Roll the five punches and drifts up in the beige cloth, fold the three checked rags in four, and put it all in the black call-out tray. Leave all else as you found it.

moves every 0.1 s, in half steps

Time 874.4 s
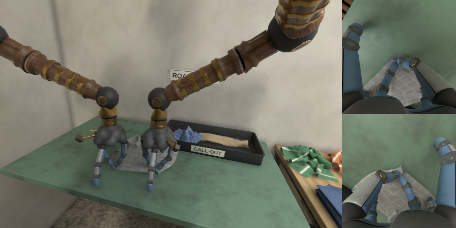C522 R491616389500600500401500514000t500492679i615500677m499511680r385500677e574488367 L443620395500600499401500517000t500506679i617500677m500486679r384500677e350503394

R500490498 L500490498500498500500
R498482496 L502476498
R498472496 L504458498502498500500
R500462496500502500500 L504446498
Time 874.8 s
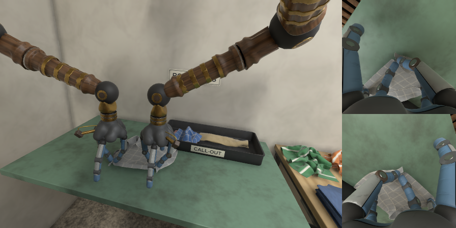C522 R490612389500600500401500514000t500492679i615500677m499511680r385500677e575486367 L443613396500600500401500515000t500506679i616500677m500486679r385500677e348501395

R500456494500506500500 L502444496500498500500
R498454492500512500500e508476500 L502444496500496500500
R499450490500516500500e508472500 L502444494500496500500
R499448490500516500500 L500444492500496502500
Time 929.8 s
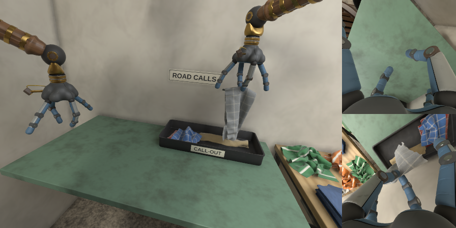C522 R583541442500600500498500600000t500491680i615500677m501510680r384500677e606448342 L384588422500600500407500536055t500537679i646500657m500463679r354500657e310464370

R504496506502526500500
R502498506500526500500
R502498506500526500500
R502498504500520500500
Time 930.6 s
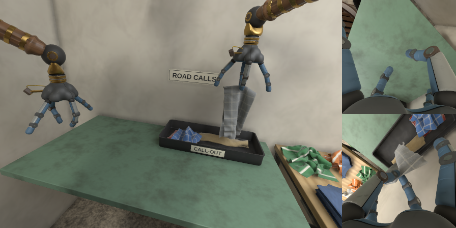C522 R583540445500600500525500597000t500491680i615500677m502510680r384500677e604447344 L384588422500600500407500536055t500537679i646500657m500463679r354500657e310464370

R500500496500500500500
R500500496
hold
hold
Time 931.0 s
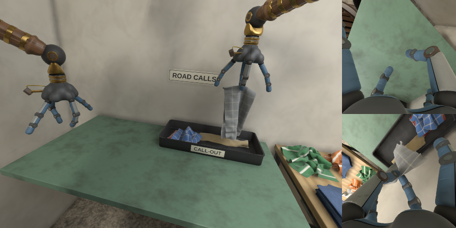C522 R583541445500600500525500597000t500491680i615500677m502510680r384500677e604447344 L384588422500600500407500536055t500537679i646500657m500463679r354500657e310464370

hold
hold
hold
hold
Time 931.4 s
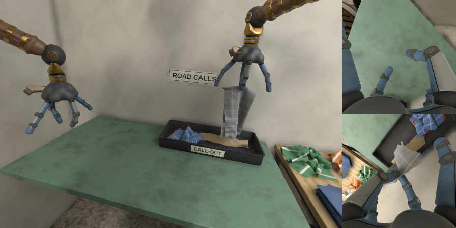C522 R583541445500600500525500597000t500491680i615500677m502510680r384500677e604447344 L384588422500600500407500536055t500537679i646500657m500463679r354500657e310464370

hold
hold
hold
hold
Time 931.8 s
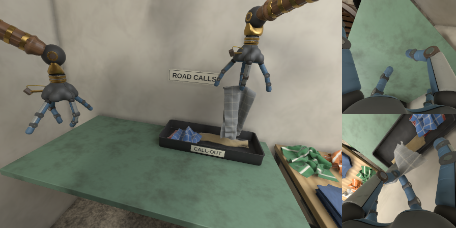C522 R583541445500600500525500597000t500491680i615500677m502510680r384500677e604447344 L384588422500600500407500536055t500537679i646500657m500463679r354500657e310464370

hold
hold
R495494490500494500500
R487490481500486500500
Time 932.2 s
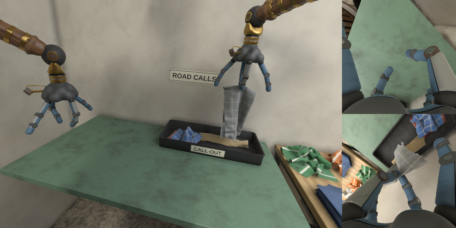C522 R582540444500600500522500598000t500491680i615500677m502510680r384500677e604447343 L384588422500600500407500536055t500537679i646500657m500463679r354500657e310464370

R472484470500478500500
R454482463500472500500
R444482463500472500500e502484492
R440486463500474502500e498484500
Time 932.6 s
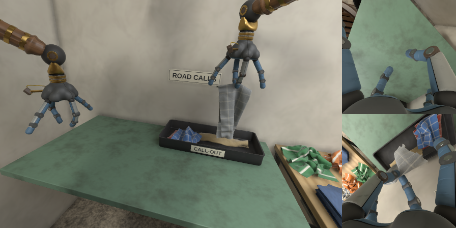C522 R572537437501600501502499600000t500491680i615500677m501510680r384500677e606444340 L384588422500600500407500536055t500537679i646500657m500463679r354500657e310464370

R438490464498476502500
R438494466498476502500
R438496468500476502500
R438496468500478500500e491494510
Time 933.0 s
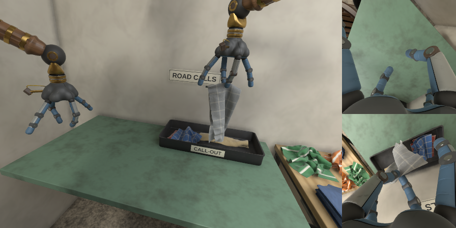C522 R558536430500600500484500599000t500491680i615500677m501510680r384500677e607441339 L384588422500600500407500536055t500537679i646500657m500463679r354500657e310464370

R438498468500476500500e489496513
R438498470500472502500e489498513
R435500472498472502500
R435500472498476500500
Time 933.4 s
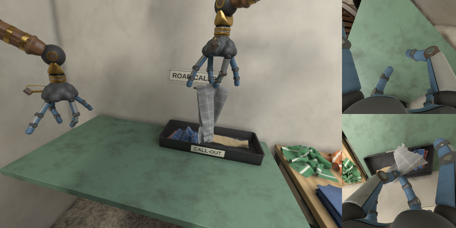C522 R543536424500600500464500593000t500491680i615500677m501510680r384500677e604440341 L384588422500600500407500536055t500537679i646500657m500463679r354500657e310464370

R433502474500478500500
R433502476500478502500e481504525
R435500476500478502500e476504529
R435500476500480500500e474506531
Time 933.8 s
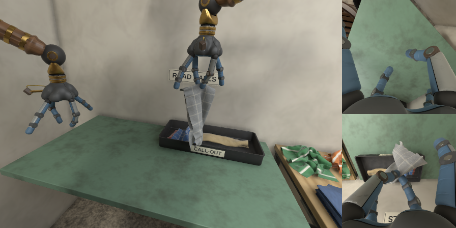C522 R529536419500600500449500586000t500491680i615500677m501510680r384500677e601439346 L384588422500600500407500536055t500537679i646500657m500463679r354500657e310464370

R433500476500480502500e472506530
R433500478500480502500e472506530
R433500478500482500500e470506532
R435502478500482500500e466506534
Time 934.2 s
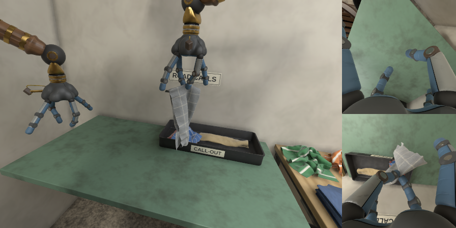C522 R513537415500600500437500578000t500491680i615500677m501510680r384500677e595440352 L384588422500600500407500536055t500537679i646500657m500463679r354500657e310464370

R435502476500480502500e466508532
R433502478500478502500e466508532
R433502478500478502500
R433502476500478500500
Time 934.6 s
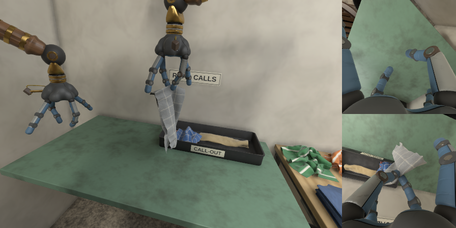C522 R498538410500600500425500566000t500491680i615500677m501510680r384500677e587441359 L384588422500600500407500536055t500537679i646500657m500463679r354500657e310464370

R435502476500478500500
R435502476500478500500e456508534
R435504476500482502500e454502531
R435504476500488502500e452506531
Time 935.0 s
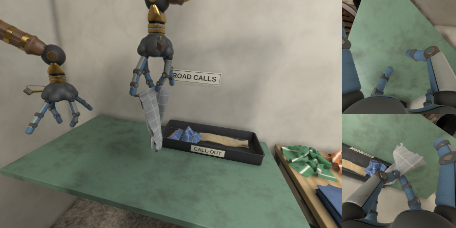C522 R483539406500600500416500554000t500491680i615500677m500510680r384500677e578441366 L384588422500600500407500536055t500537679i646500657m500463679r354500657e310464370

R435504474500490500500
R435506474500488500500
R435508474500488502500
R435508476500488502500e444512529
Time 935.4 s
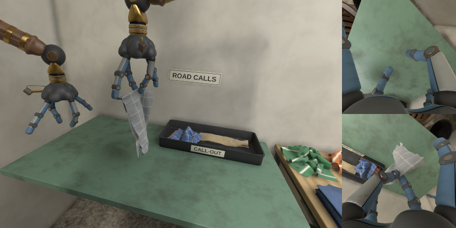C522 R470540402500600500412500548000t500491680i615500677m500510680r384500677e567444373 L384588422500600500407500536055t500537679i646500657m500463679r354500657e310464370

R435510476502488500500
R435510474502488500500m500482489
R437512474500488502500
R437512474500488502500e439516523
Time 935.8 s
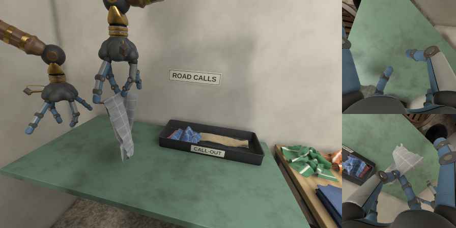C522 R454543396500600500408500538000t500491680i615500677m500510680r384500677e555446378 L384588422500600500407500536055t500537679i646500657m500463679r354500657e310464370

R437514474500486500500e439510521
R439514477500486500500
R453512479500490502500
R469508486502492502500
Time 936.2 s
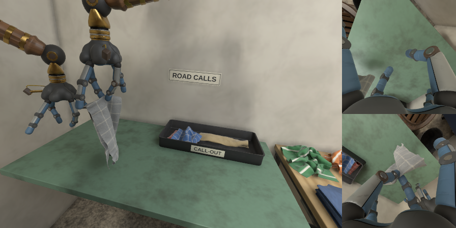C522 R443546392500600499405500531000t500491680i615500677m500510680r384500677e543449382 L384588422500600500407500536055t500537679i646500657m500463679r354500657e310464370

R486502491
hold
R502498496
hold
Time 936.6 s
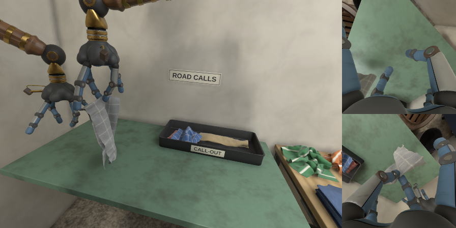C522 R441547392500600500404500529000t500491680i615500677m500510680r384500677e541450382 L384588422500600500407500536055t500537679i646500657m500463679r354500657e310464370

hold
hold
hold
hold
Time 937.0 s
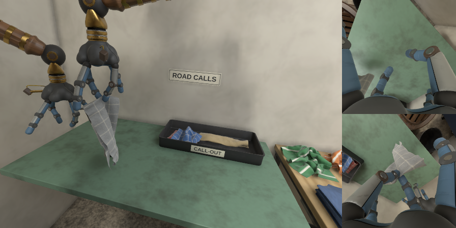C522 R440547392500600500404500529000t500491680i615500677m500510680r384500677e541450382 L384588422500600500407500536055t500537679i646500657m500463679r354500657e310464370

hold
hold
hold
hold
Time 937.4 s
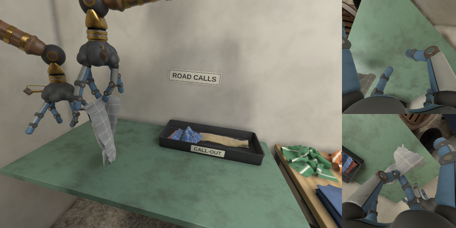C522 R441547392500600500404500529000t500491680i615500677m500510680r384500677e541450382 L384588422500600500407500536055t500537679i646500657m500463679r354500657e310464370

hold
hold
hold
hold
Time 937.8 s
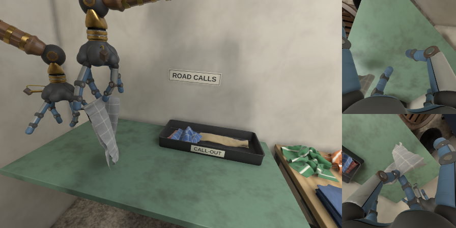C522 R440547392500600500404500529000t500491680i615500677m500510680r384500677e541450382 L384588422500600500407500536055t500537679i646500657m500463679r354500657e310464370

hold
hold
hold
hold
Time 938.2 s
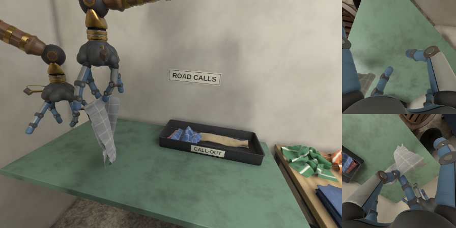C522 R440547392500600500404500529000t500491680i615500677m500510680r384500677e541450382 L384588422500600500407500536055t500537679i646500657m500463679r354500657e310464370

hold
hold
hold
hold
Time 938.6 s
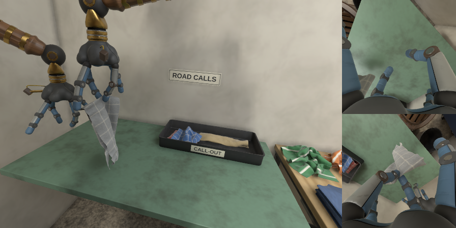C522 R440547392500600500404500529000t500491680i615500677m500510680r384500677e541450382 L384588422500600500407500536055t500537679i646500657m500463679r354500657e310464370

hold
hold
hold
hold
